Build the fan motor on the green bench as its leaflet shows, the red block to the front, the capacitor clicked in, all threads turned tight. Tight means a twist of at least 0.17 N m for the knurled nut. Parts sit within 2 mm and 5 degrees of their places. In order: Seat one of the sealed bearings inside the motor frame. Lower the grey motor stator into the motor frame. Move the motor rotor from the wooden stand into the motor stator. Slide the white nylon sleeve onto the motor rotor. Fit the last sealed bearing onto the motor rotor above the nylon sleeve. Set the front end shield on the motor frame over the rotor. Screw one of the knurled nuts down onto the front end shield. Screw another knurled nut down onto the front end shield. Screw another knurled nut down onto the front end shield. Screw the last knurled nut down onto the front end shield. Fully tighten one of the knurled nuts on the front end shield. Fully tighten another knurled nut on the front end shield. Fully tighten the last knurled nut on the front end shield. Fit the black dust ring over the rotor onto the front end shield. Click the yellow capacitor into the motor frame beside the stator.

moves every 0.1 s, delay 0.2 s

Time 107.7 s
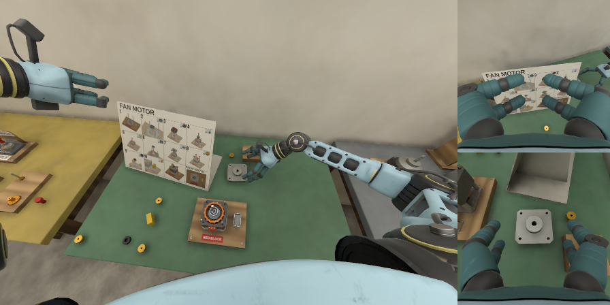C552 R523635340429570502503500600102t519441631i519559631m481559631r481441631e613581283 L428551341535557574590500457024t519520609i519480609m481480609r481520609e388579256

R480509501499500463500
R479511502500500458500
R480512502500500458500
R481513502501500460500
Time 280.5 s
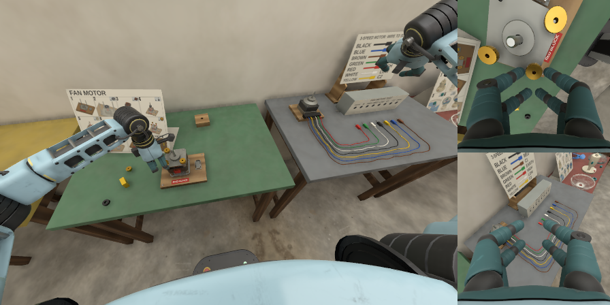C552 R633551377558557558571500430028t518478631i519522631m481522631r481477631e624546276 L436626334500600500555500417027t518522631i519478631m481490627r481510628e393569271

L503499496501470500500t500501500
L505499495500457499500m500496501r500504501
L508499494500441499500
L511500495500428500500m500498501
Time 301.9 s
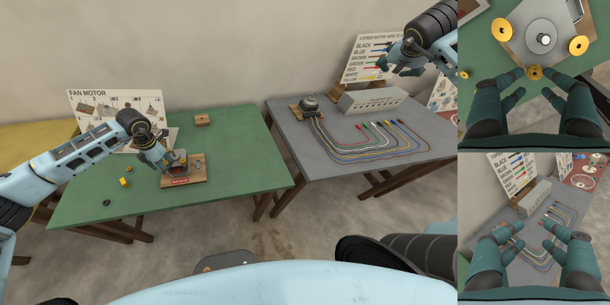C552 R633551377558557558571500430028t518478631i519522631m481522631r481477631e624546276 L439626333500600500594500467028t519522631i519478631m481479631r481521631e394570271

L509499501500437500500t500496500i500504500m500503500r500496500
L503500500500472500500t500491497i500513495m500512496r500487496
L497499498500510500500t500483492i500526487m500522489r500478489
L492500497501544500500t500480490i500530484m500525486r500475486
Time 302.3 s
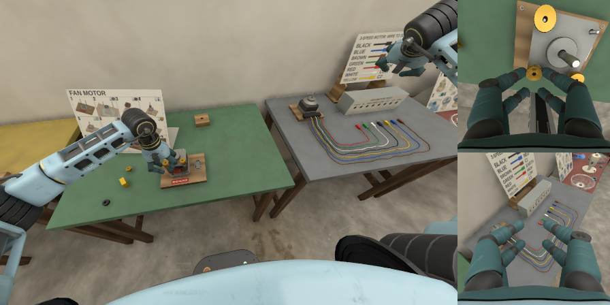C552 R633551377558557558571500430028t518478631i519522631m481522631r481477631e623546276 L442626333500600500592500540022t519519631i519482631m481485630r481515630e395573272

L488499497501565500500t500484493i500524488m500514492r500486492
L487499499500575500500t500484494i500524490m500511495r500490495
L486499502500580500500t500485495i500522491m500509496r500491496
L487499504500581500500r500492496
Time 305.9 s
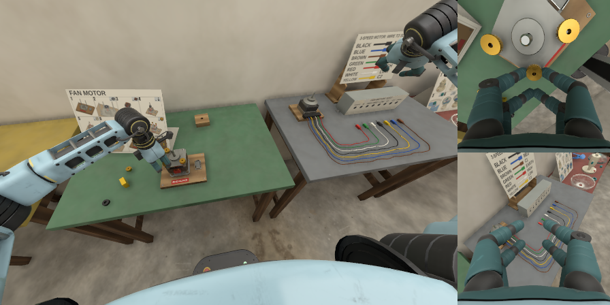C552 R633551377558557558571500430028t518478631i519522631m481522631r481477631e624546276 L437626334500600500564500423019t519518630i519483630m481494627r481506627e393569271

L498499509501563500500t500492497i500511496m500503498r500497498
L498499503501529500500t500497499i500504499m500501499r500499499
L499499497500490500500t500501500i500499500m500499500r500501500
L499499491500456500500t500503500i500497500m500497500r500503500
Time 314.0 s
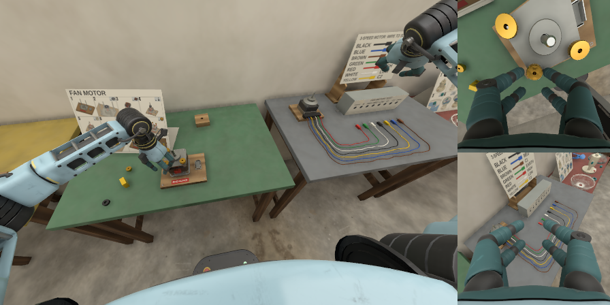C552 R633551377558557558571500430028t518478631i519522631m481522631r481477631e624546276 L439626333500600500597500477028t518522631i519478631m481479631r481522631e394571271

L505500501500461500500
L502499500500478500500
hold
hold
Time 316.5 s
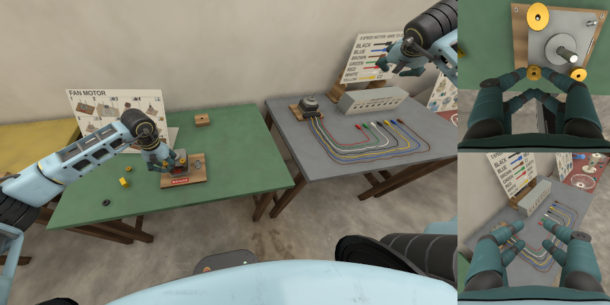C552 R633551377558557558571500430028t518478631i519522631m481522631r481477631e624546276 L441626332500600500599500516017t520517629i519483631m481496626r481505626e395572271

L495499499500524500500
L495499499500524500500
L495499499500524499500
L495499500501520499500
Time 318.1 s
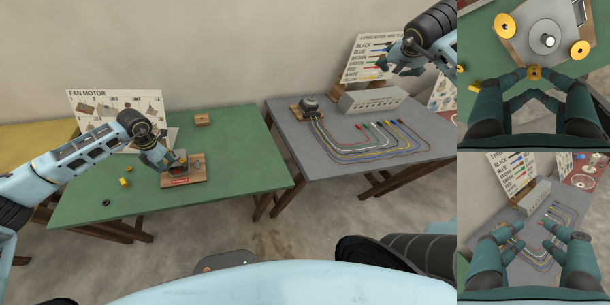C552 R633551377558557558571500430028t518478631i519522631m481522631r481477631e623546276 L439626333500600500595500467017t519517630i519484630m481496626r481505626e394570270

Lt500490497i501516494m500510495r500489495
Lt500501500i500499500m500499500r500501500
Lt500503500i500497500m500497500r500503500
L499500499t500503500i500496500m500497500r500503500
hold
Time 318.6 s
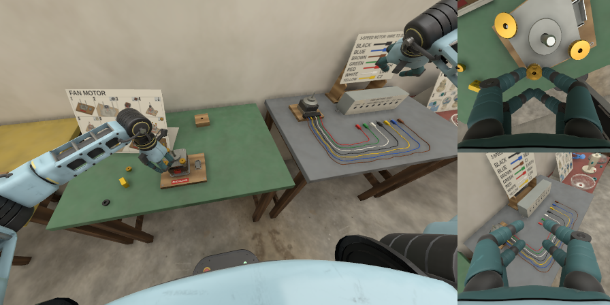C552 R633551377558557558571500430028t518478631i519522631m481522631r481477631e624546276 L439626333500600500595500467021t520519630i519482631m481494627r481507627e394570270

hold
Lr500501500
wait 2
L499494498
L499487498t499499500i500499500m500492502r500507502
L499474499t499500501m500489503r500510503
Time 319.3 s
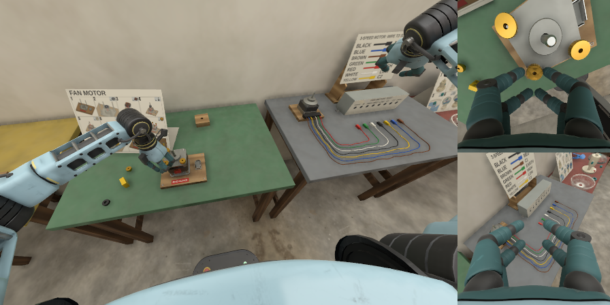C552 R633551377558557558571500430028t518478631i519522631m481522631r481477631e624546276 L439626333500600500594500467026t519521630i519479631m481492627r481509627e394570271

L500462499t499501501m500488503r500511503
L500452499i500499500
L499446498t500503500i500497500m500493502r500507502
L499443498
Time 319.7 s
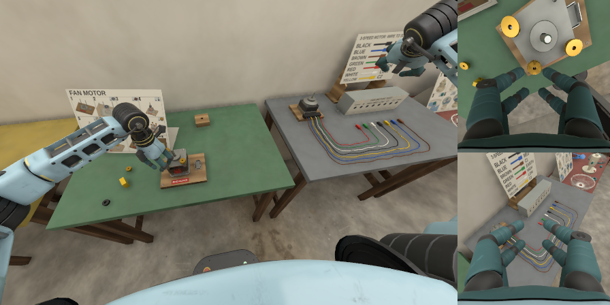C552 R633551377558557558571500430028t518478631i519522631m481522631r481477631e624546276 L439620333500600500594500467027t519521631i519478631m481483629r481517629e393568271

L499442498i500498500m500496501
L500444499e501472507
L499447499r500501500e502467508
L499457499r500501500e501470505
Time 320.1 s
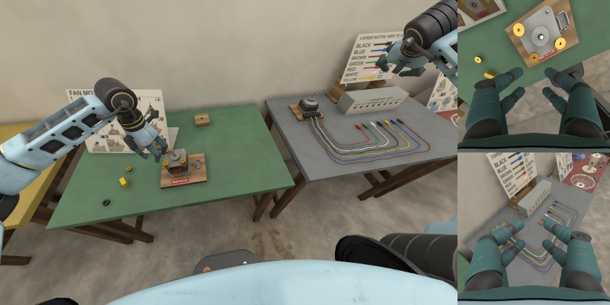C552 R633551377558557558571500430028t518478631i519522631m481522631r481477631e624546276 L439600333500600500594500467033t519524631i519476631m481476631r481523631e393560273

L499468498e500475503
L499481498
hold
hold
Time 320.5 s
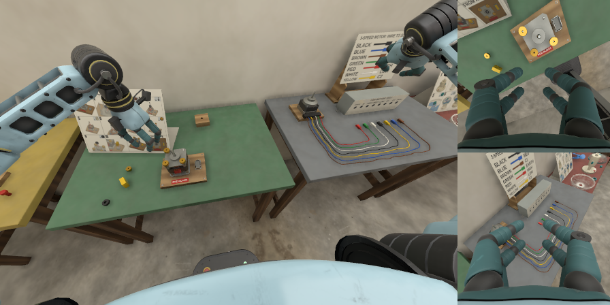C552 R633551377558557558571500430028t518478631i519522631m481522631r481477631e624546276 L439588333500600500594500467033t519524631i519476631m481476631r481524631e393553274

hold
hold
hold
L501501500501501499500
L505503502502502497500
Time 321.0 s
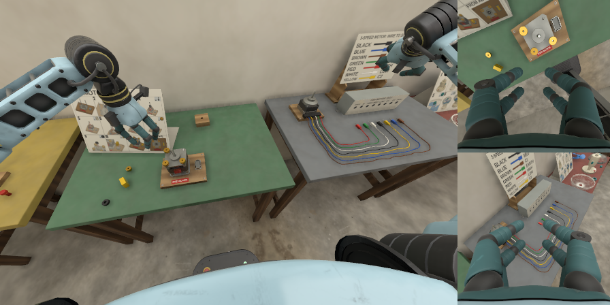C552 R633551377558557558571500430028t518478631i519522631m481522631r481477631e624546276 L439586332500600500594500467033t519524631i519476631m481476631r481524631e393551274

L511507506504505493500e502515501
L517511511506507490500e504525502
L521515515509509486500e505535501
L524518520512509482500e506542499
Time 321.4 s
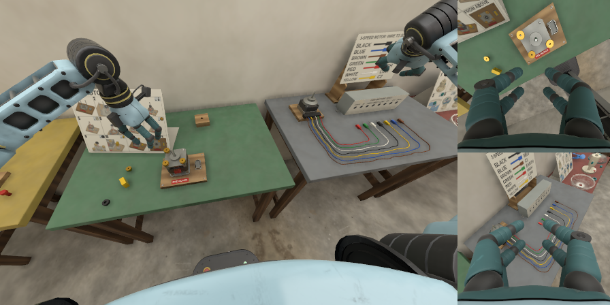C552 R633551377558557558571500430028t518478631i519522631m481522631r481477631e624546276 L442588334505600503593496463033t519524631i519476631m481476631r481524631e393554275

L524519523515508479500e506548494
L519521527518507477500e508555489
L511522529521504476500e510561482
L497526530523499477500e511565473
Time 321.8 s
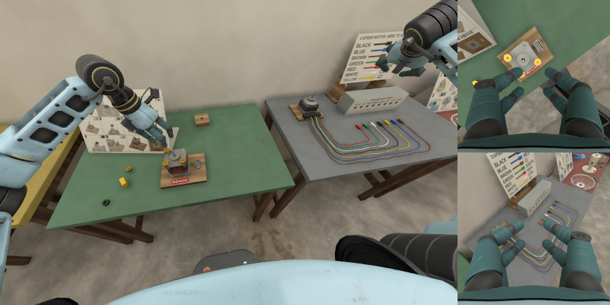C552 R633551377558557558571500430028t518478631i519522631m481522631r481477631e624546276 L450593342526595515587483453033t519524631i519476631m481476631r481524631e395568274

L480530528524494479500e512566464
L461537524524488483500e513564455
L442544517523483488500e515560448
L424552507521479494500e516554442
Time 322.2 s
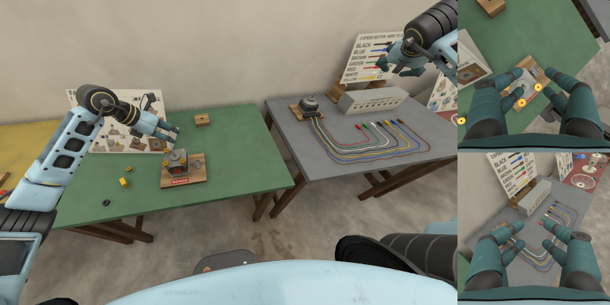C552 R633551377558557558571500430028t518478631i519522631m481522631r481477631e624546276 L449600351545582534583475450033t519524631i519476631m481476631r481524631e398583268

L411558495517477500500e516546438
L403561481513476506500e516537437
L401560469510476511500e516529439
L405556460506477514500e514521443
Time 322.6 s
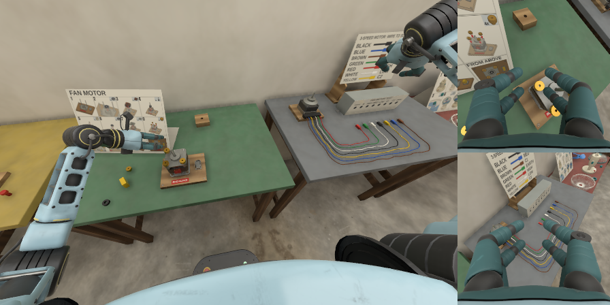C552 R633551377558557558571500430028t518478631i519522631m481522631r481477631e624546276 L427615354542569559590478462033t519524631i519476631m481476631r481524631e402600251

L414549455503480515500e513515449
L428540456501484514500e510509458
L445529463500488511500e508505469
L464519474499492508500e505503480
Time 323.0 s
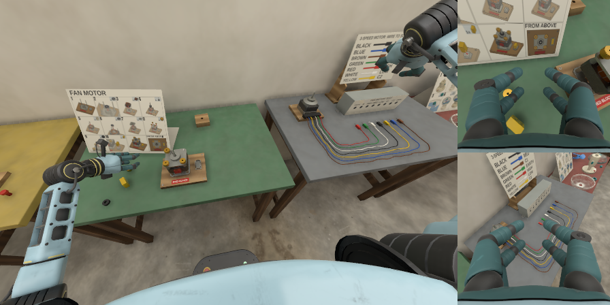C552 R633551377558557558571500430028t518478631i519522631m481522631r481477631e624546277 L395634342516568571599493485033t519524631i519476631m481476631r481524631e408609230

L480510485
hold
hold
hold
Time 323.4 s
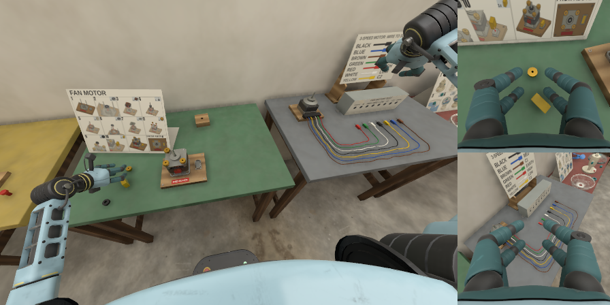C552 R633551377558557558571500430028t518478631i519522631m481522631r481477631e624546277 L386638336507569572600499491033t519524631i519476631m481476631r481524631e409609225

hold
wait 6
L500501500496500500500
L500502502491500501500
L501505506481500501500
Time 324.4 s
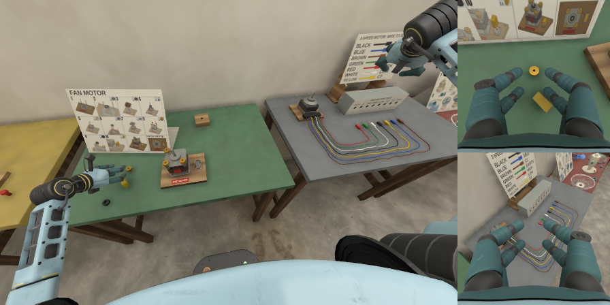C552 R633551377558557558571500430028t518478631i519522631m481522631r481477631e624546277 L386639335506570572600500492033t519524631i519476631m481476631r481524631e409609224

L501508509472500502500
L500510512464500503500e484480563
L499511512460500504500e490476574
L500511512460500504500e496470579
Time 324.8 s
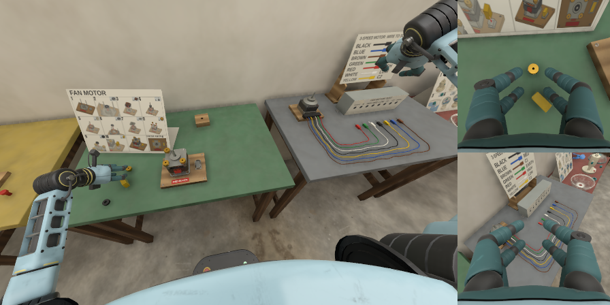C552 R633551377558557558571500430028t518478631i519522631m481522631r481477631e624546277 L387641337506580560600499491033t519524631i519476631m481476631r481524631e405607232

L501511512461500504500e500463577
L500512509468499504500e503463565
L498513506477499503500e505469550
L498513502487499502500e505480531
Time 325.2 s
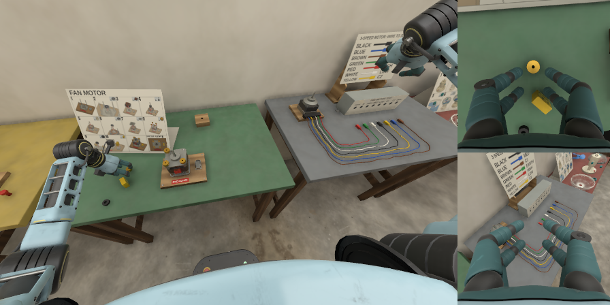C552 R633551377558557558571500430028t518478631i519522631m481522631r481477631e624546276 L387646340503598521600499491033t519524631i519476631m481476631r481524631e403599254

L499512500
hold
hold
L499501499500500500500
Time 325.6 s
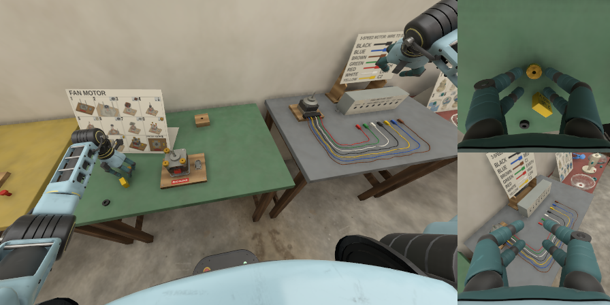C552 R633551377558557558571500430028t518478631i519522631m481522631r481477631e624546276 L387650341500600501600500492033t519524631i519476631m481476631r481524631e404591266

hold
hold
hold
Lt500496500i500505500m500505500r500495500
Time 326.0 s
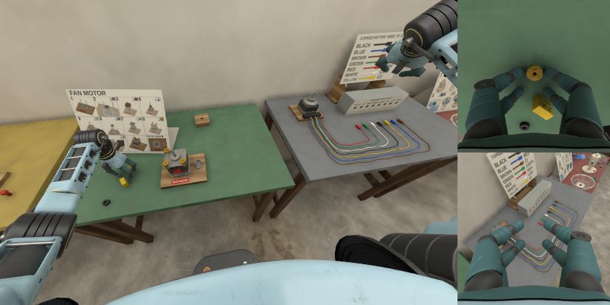C552 R633551377558557558571500430028t518478631i519522631m481522631r481477631e624546276 L386651341500600500600500492033t519524631i519476631m481476631r481524631e404591267

hold
Lt500496500r500495500
Lt500496500i500504500m500504500r500496500
Lt500493498i500511496m500511496r500488496
Lt500482493i500527488m500527488r500473487
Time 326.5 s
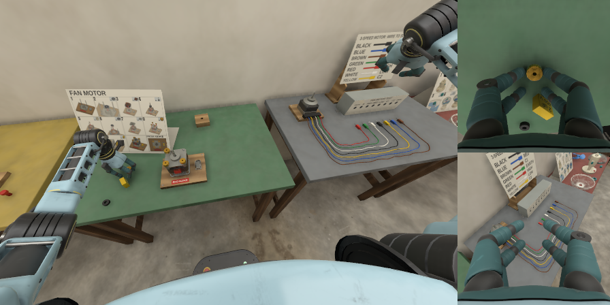C552 R633551377558557558571500430028t518478631i519522631m481522631r481477631e624546276 L386651341500600500600500492025t519521631i519480631m481480631r481520631e404591267

Lt500474487i500538477m500537477r500463477
Lt500478489i500533481m500526484r500475484
Lt500480492i500530485m500517491r500483491
Lt500483493i500527487m500513493r500487493
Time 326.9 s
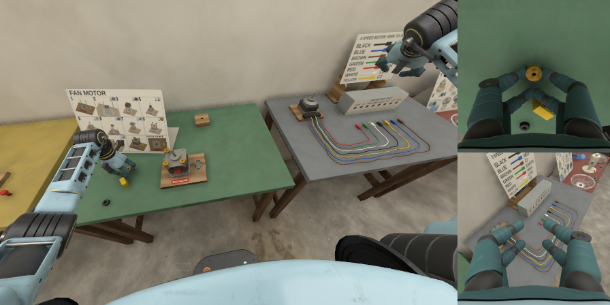C552 R633551377558557558571500430028t518478631i519522631m481522631r481477631e624546276 L386652341500600500600500492018t519517630i519483630m481495626r481505626e404591267

Lt500485495i500525489m500511495r500489495
Lt500487496i500523491m500509496r500491496
Lt500488496i500520492m500507497r500493497
L500499499t500490496i500517493m500505498r500495498
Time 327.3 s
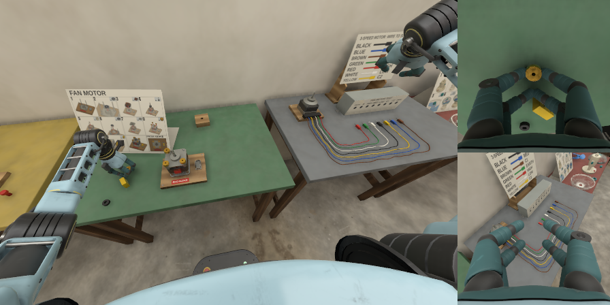C552 R633551377558557558571500430028t518478631i519522631m481522631r481477631e624546276 L386652341500600500600500492019t519517630i519483630m481494626r481505626e404591267

L500497499t500491497i500514494m500502499r500498499
L501493499500499500500t500493498i500512496m500500501r500500501
L502486499500494500500t500494499i500511497m500499501r500501501
L504480500500488500500i500510497r500501501
L507475501500478500500t500495498i500509497m500498500r500502500e495494501
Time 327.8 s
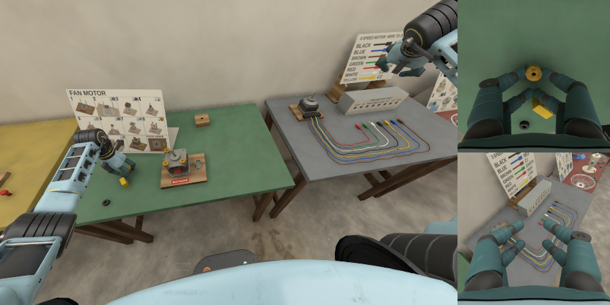C552 R633551377558557558571500430028t518478631i519522631m481522631r481477631e624546276 L387650342500600500600500494020t519518631i519482631m481492628r481507628e404591267

L510472502500469500500t500496499i500507498m500497501r500504501e493492501
L513471502500462500500t500497499i500505498m500495501r500505501e494491502
L515471503500459500500e495491504
L517472504500457499500t500496499i500506498m500498501r500501501e498492505
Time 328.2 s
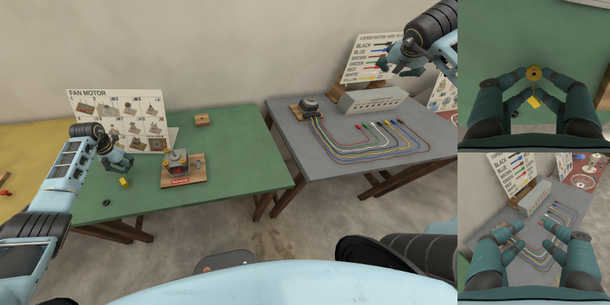C552 R633551377558557558571500430028t518478631i519522631m481522631r481477631e624546276 L389643342500600500599500517020t519519631i519482631m481491628r481509628e403590266

L519474504500456499500t500493498i500510497m500503499r500497499e499492507
L521475505500456499500t500491497i500514495m500507497r500493497e501492508
L522476505500456500500e501491509
L523478505500455500500t500492498i500513496m500504499r500496499e501491509
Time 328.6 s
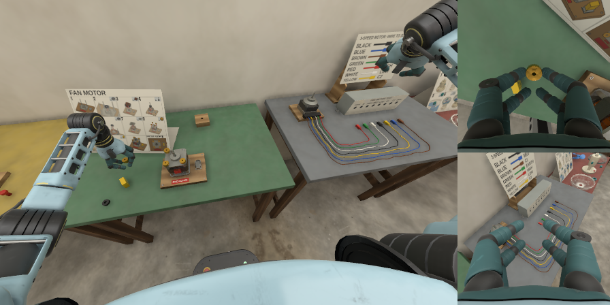C552 R633551377558557558571500430028t518478631i519522631m481522631r481477631e624546276 L394634344500600500581500559020t519518631i519482631m481489629r481510629e401588267

L524479506500455500500t500493498i500511496m500500501r500500501e501490510
L525481506500455499500t500494499i500510497m500499501r500501501e504492511
L526481506500456499500t500495499i500508498m500497501r500503501e504490512
L527483506500456499500t500496499i500506498m500496501r500504501e507493512
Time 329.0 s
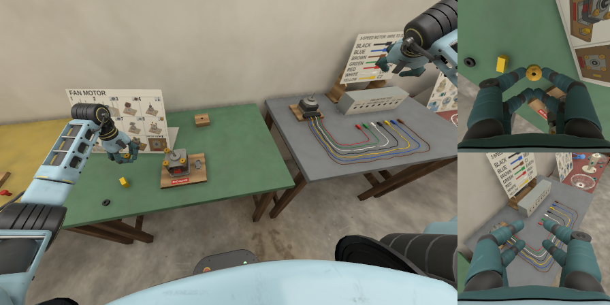C552 R633551377558557558571500430028t518478631i519522631m481522631r481477631e624546276 L403627346499600500539500592020t519518631i519482631m481492628r481507628e401584270

L528483507500456500500t500497499i500505499m500495502r500505502e506490512
L528485507500455500500i500505499m500495502r500505502e509493513
L528485507500455500500t500498499i500504499e508490514
L529487507500455499500i500504499m500497501r500503501e510492514
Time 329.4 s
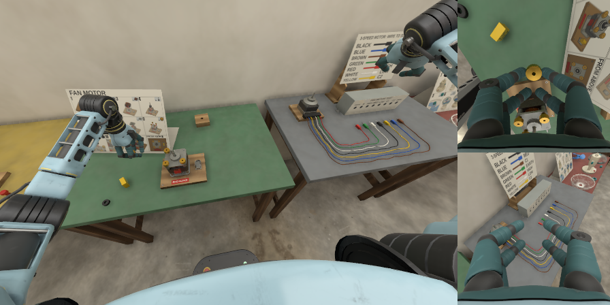C552 R633551377558557558571500430028t518478631i519522631m481522631r481477631e624546276 L411622349499600500493500600021t519518631i519481631m481488630r481512630e403582274

L529488507500455499500t500499500e510491514
L529489507500456499500t500498500i500505499r500501500e513493514
L530491507500456500500t500496499i500508498m500503499r500497499e513492514
L530491507500456500500i500507498e514492514
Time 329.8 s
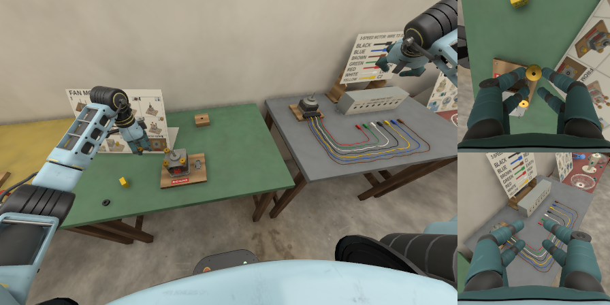C552 R633551377558557558571500430028t518478631i519522631m481522631r481477631e624546276 L419618351500600500452500588022t519519631i519481631m481485630r481514630e405580276

L531493507500456500500i500506498m500502499r500498499e516494515
L530493508500455499500i500505498e516493514
L531495508500455499500t500497500i500504499m500498501r500502501e518494514
L531496508500455499500i500504499
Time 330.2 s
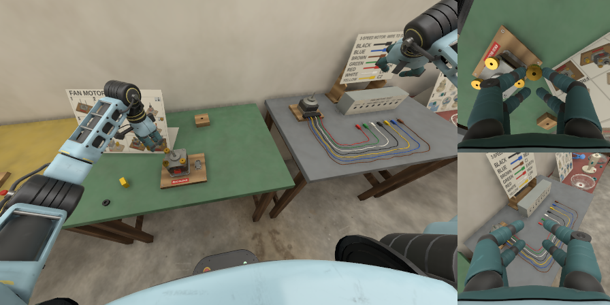C552 R633551377558557558571500430028t518478631i519522631m481522631r481477631e624546276 L429616354500600500417500556021t519519631i519482631m481488630r481512629e409578281

L531498507500456500500
L530499507500456500500i500504499m500498500
L530501507500456500500t500498499r500501500e522496512
L529504507501457500500i500503499e520496511
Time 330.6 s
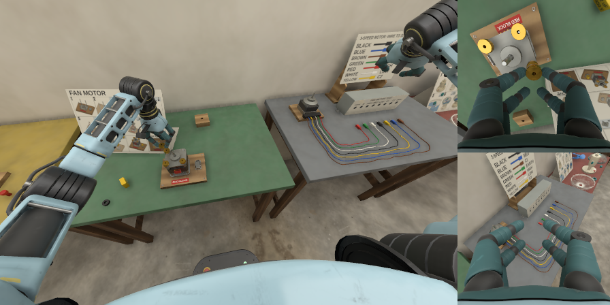C552 R633551377558557558571500430028t518478631i519522631m481522631r481477631e624546276 L439615356500600500401500512021t519519632i519481632m481486631r481513630e415577285

L527508507501459500500r500501500e521498510
L522511505501466500500r500501500
L517513504500474499500
L510512501500484499500
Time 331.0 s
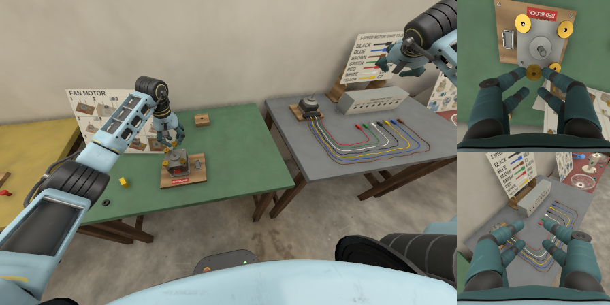C552 R633551377558557558571500430028t518478631i519522631m481522631r481477631e623546276 L448617359500600500406500466022t519519631i519481632m481485630r481514630e421576288

L505510500
L501507499501496500500
Li500504499
hold
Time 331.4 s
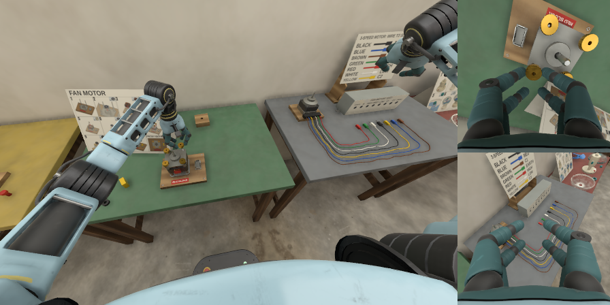C552 R633551377558557558571500430028t518478631i519522631m481522631r481477631e623546276 L451620360500600500413500450022t519519631i519481632m481485630r481515630e425577289

L499499499500500500500
hold
hold
L500499498
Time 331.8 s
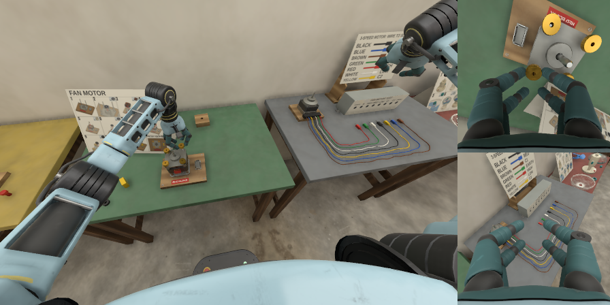C552 R633551377558557558571500430028t518478631i519522631m481522631r481477631e623546276 L451621360500600500414500449022t519519631i519481632m481485630r481515630e425578289

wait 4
L499501499
L499502499
L499504499
L499505499
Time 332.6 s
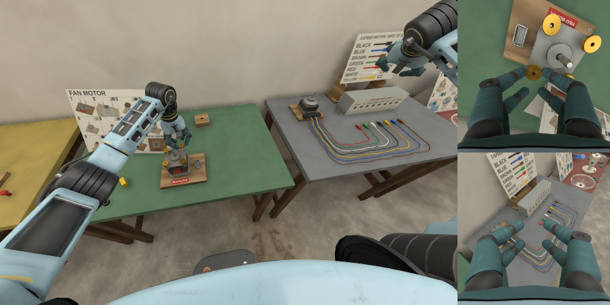C552 R633551377558557558571500430028t518478631i519522631m481522631r481477631e623546276 L451621360500600500414500449022t519519631i519481632m481485630r481515630e425578289

L500506499
L500506498
L500506498
L499506498
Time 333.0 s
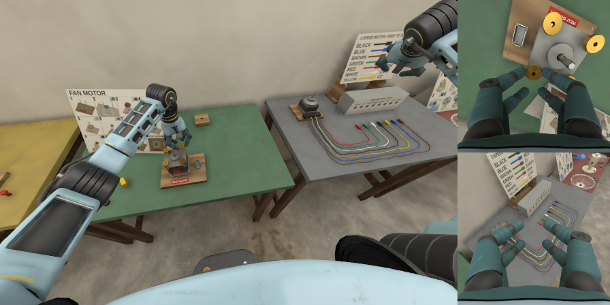C552 R633551377558557558571500430028t518478631i519522631m481522631r481477631e623546276 L451623360500600500414500449022t519519631i519481632m481485630r481515630e425578289

L499506498
L499506499t500497499r500499500
L499506499m500501500
L499505499i500504499
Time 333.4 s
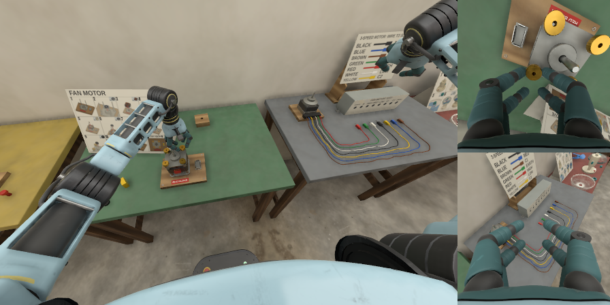C552 R633551377558557558571500430028t518478631i519522631m481522631r481477631e623546276 L451625360500600500414500449022t519519631i519481632m481485630r481515630e425579288

L499499499t500497499i500506498m500502499r500498499
Lt500496499
hold
Lm500501500
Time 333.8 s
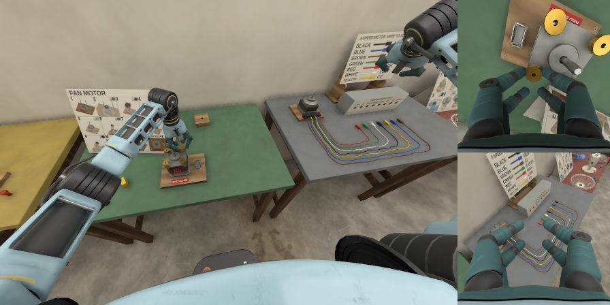C552 R633551377558557558571500430028t518478631i519522631m481522631r481477631e623546276 L451626360500600500414500449021t519518631i519481631m481485630r481514630e426579288

hold
hold
L502499499500515500500m500501500r500499500
L504499500500531500500
L508499500500551500500
